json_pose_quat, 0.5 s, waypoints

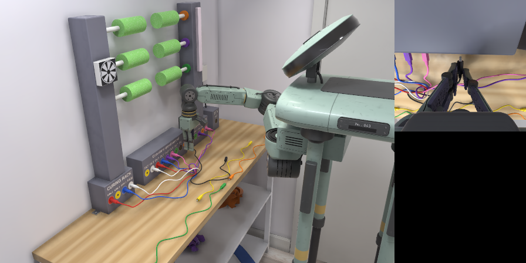R 676 -106 69, 1 0 -100, 2 -100 0, 11. Base. Camera -65 1091 753, 46 -79 -40, -87 -49 -3
{"arm": {"position": [0.676, -0.106, 0.069], "rotation": [0.002, 1.000, 0.011, 0.007], "gripper": 0.011}, "base": [0.000, 0.000, 0.000]}

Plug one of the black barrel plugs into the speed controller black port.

{"arm": {"position": [0.684, -0.105, 0.063], "rotation": [0.004, 1.000, 0.012, 0.010], "gripper": 0.000}}
